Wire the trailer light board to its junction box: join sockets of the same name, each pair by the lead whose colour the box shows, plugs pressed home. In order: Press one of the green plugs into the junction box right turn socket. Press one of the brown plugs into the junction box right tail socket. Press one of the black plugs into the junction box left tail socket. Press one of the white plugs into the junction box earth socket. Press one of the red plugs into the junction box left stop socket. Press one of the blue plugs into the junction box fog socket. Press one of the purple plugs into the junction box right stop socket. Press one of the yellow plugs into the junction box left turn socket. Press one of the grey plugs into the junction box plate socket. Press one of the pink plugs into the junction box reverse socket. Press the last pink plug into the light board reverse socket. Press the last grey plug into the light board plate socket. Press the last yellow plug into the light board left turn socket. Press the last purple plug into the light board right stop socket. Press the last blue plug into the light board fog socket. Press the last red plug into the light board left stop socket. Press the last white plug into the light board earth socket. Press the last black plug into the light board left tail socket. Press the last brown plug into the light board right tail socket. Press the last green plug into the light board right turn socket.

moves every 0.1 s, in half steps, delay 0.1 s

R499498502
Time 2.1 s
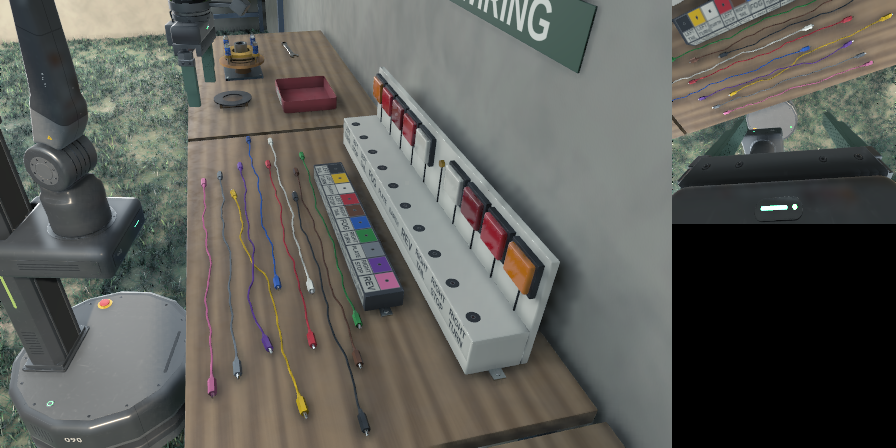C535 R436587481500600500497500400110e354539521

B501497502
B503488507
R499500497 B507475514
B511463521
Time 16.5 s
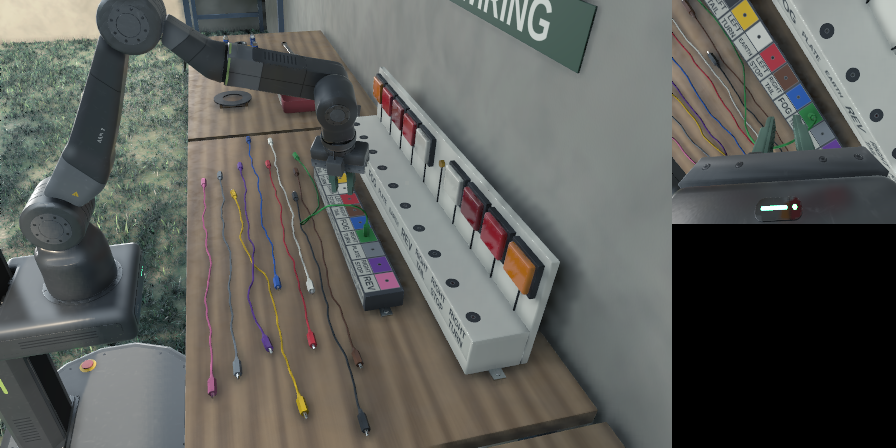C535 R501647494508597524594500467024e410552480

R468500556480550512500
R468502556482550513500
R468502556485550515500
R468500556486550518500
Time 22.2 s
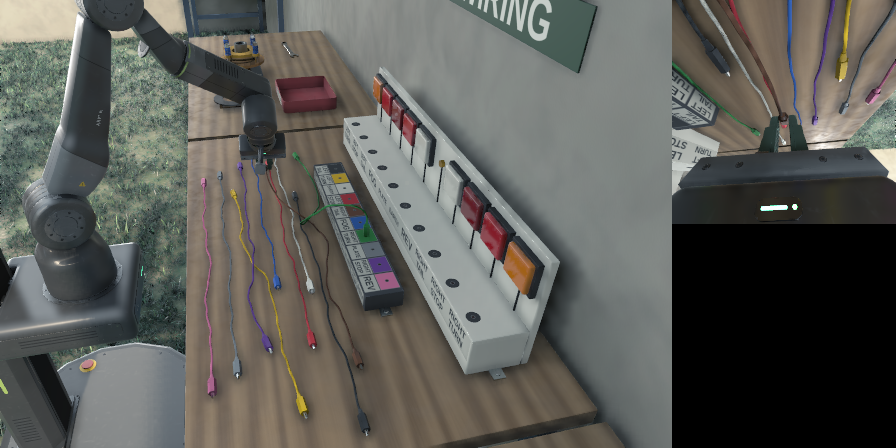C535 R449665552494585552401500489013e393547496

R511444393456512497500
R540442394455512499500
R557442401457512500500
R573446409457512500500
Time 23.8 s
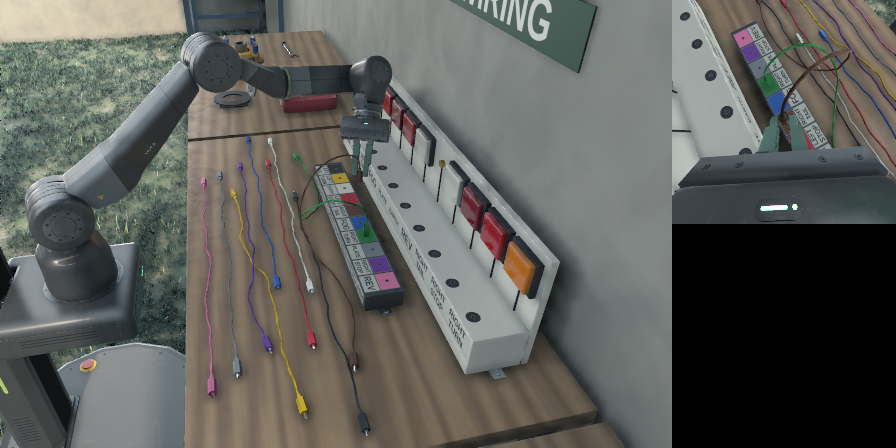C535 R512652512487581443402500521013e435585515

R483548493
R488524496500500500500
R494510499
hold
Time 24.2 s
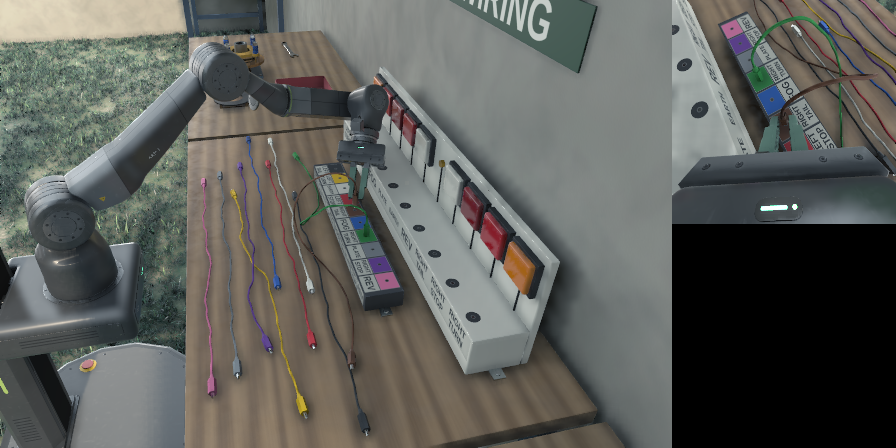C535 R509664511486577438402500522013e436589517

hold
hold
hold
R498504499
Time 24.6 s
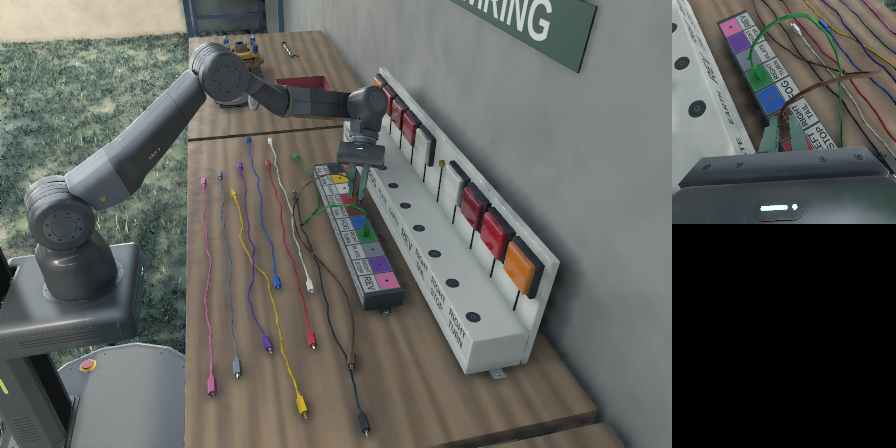C535 R509664511486577438402500522013e436589517

R498510499
R498514499
R498516499
R498520499
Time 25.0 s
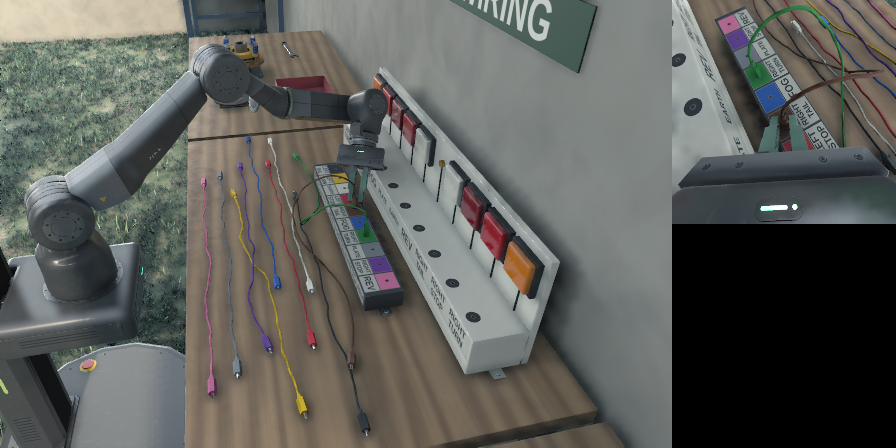C535 R509666511486577438402500522013e437590517

R498524499
R498528499
R499528497
R498518499
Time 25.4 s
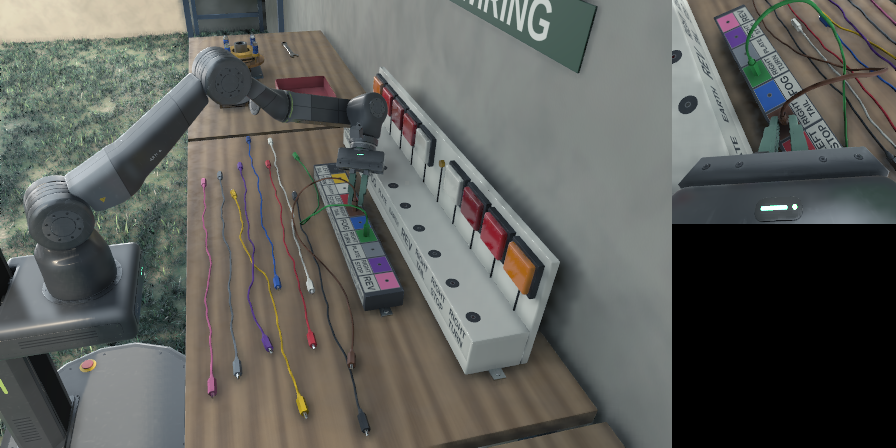C535 R509668511486576437403501522014e437592518

R498508499
R498500499
R498494499
hold
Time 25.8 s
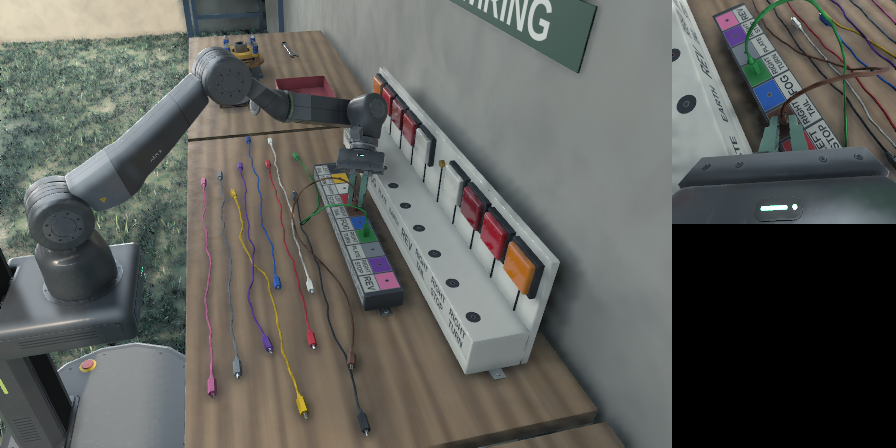C535 R509669511486577437403500522013e437591518

hold
R498498499500500500500
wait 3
R498498499500500500511
hold
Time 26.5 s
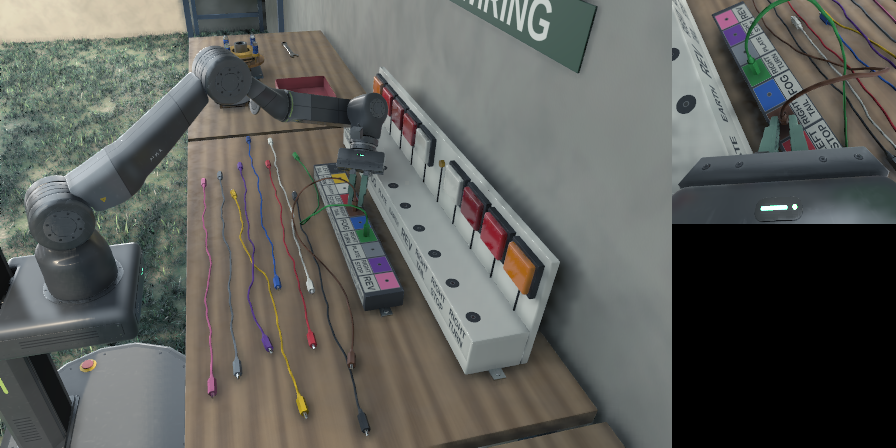C535 R509669511486577438403500522013e437591518

hold
hold
R499492502503500499500
R500474509508498497500
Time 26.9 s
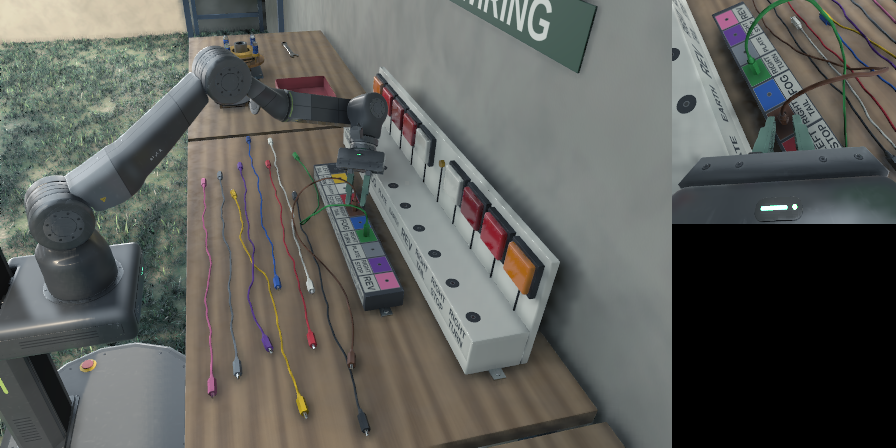C535 R509669512486577438402500522024e437591518

R500454518516496495500
R496434525528492494500
R484426526538490493500
R462432516545488492500
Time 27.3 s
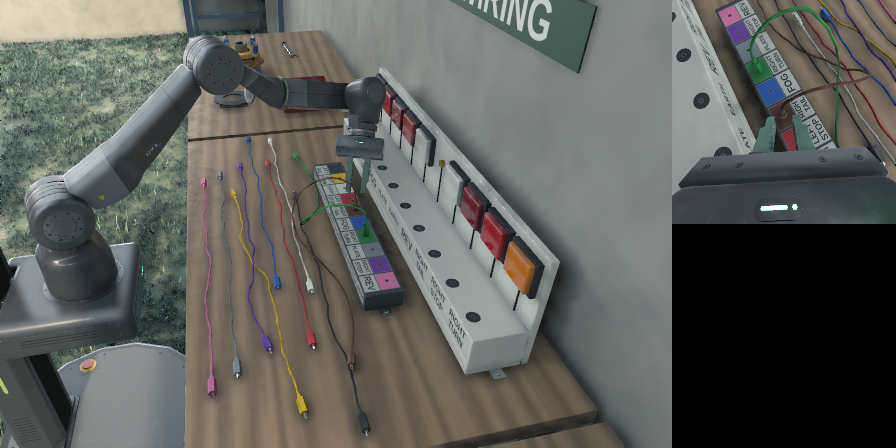C535 R509660516490585448402500519024e433583515

R447446511551486493500
R441462517552486496500
R440478527552488496500
R441494539551488498500
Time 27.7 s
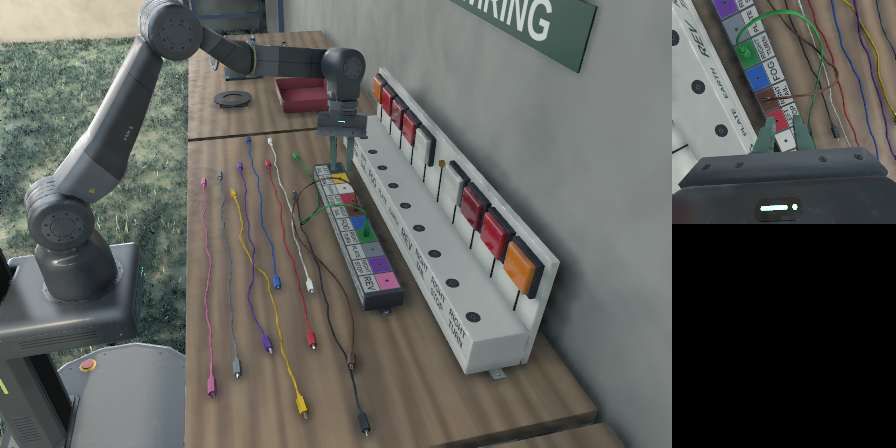C535 R499648519498598481400500509024e417562503

R439502543553486498500
R440510545552486500500
R442516542553486503500
R449526536553486503500
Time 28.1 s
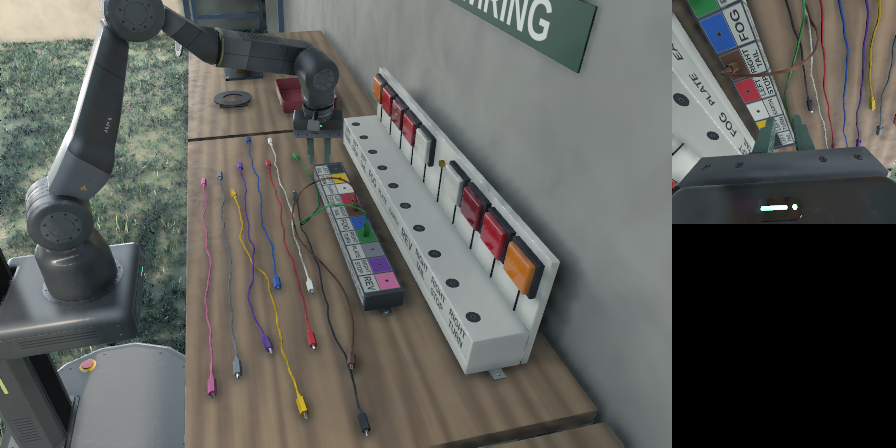C535 R486648529500598520400500499024e405552494

R456536529552486505500
R464550522551486506500
R471560516553486507500
R476566512552486509500
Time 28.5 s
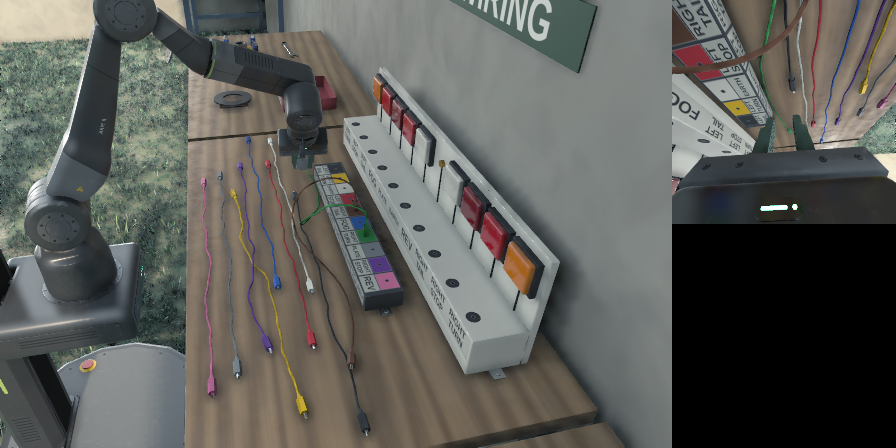C535 R476656536493583555401500488024e406551489

R477560508545488508500
R486542506531492505500
R490524502519496503500
R493510501510498503500
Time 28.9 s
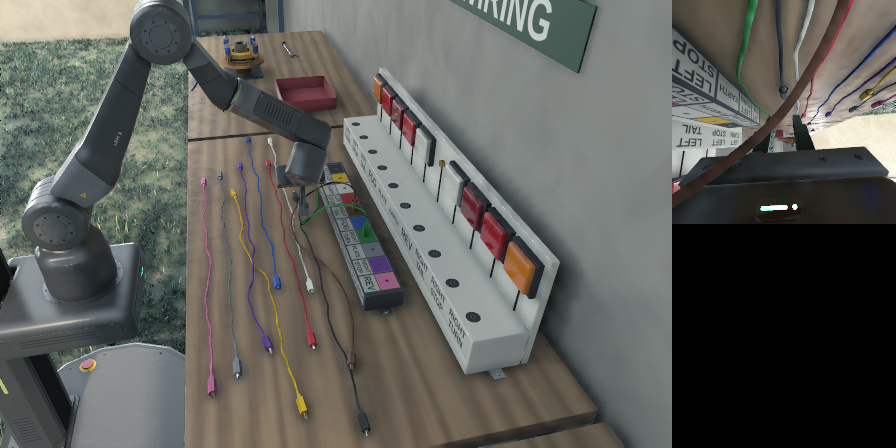C535 R472668538484561578402500480024e421560486

R496504500504498502500
R498500499
hold
hold
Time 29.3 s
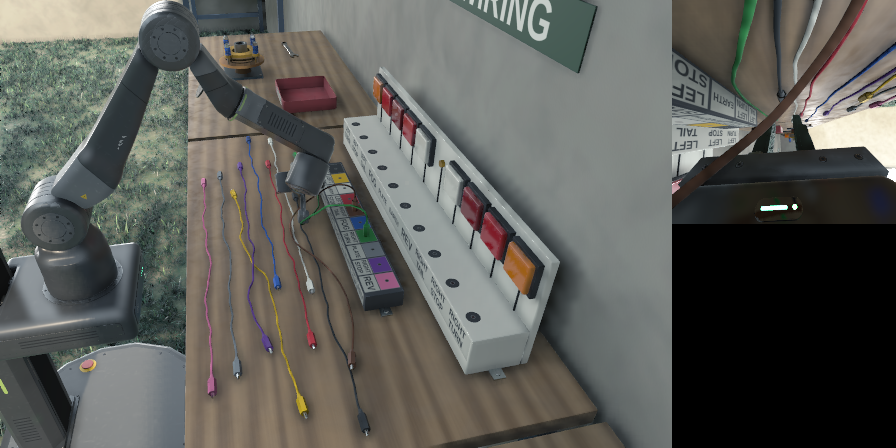C535 R472670538482557580402500479024e423562486

hold
R498510504
R496520507
R495528509501500498500
R496530507
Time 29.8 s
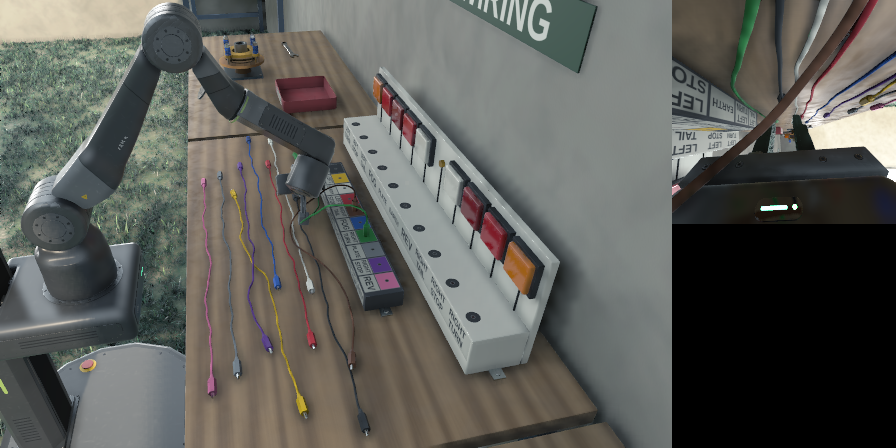C535 R471672539482557580402499479024e425563487

R498528504500502500500
R499522502500502500476
hold
R498502499
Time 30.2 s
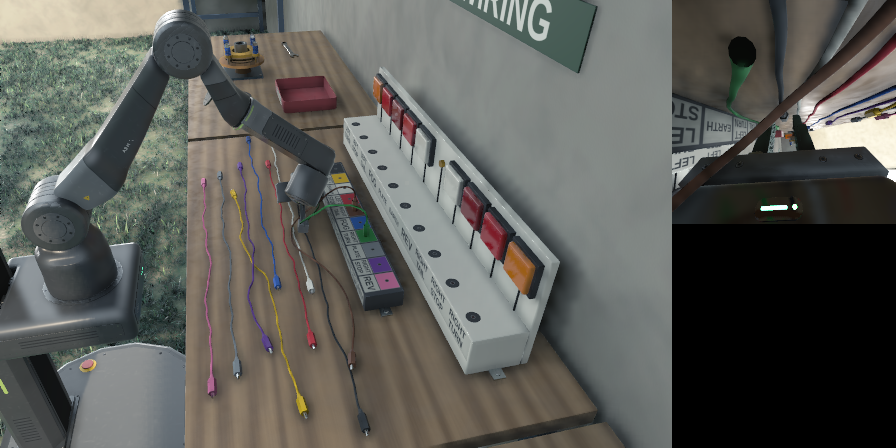C535 R471678540483557580402500479024e428567488

hold
hold
hold
R500498500498500499500
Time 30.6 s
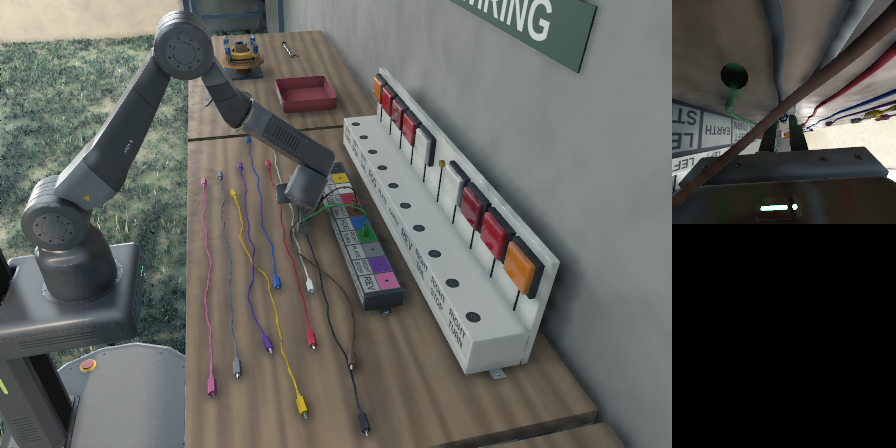C535 R471679540483557580402500479013e428567488

R500482500495500497500
R491462500488500496500
R453454500473502495500
R415454498459504492500
